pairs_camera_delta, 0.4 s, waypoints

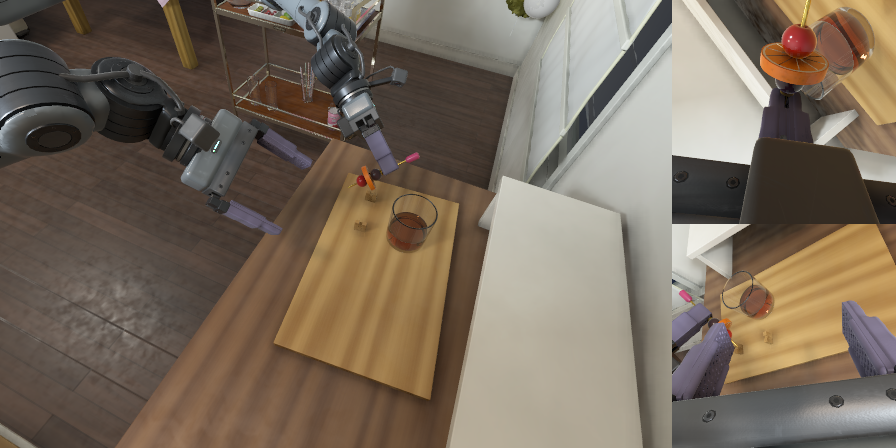R -68 -42 470, 78 44 45, -36 90 -26, 93. L 94 -103 614, 46 89 -1, 22 -10 97, 1. Camera 582, 6 -60 -80

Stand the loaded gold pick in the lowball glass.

R: position x=+0 y=+0 z=+0 | L: position x=+14 y=-7 z=-27 rotation rx=+19.6 ry=+30.8 rz=-5.9 grip=-1
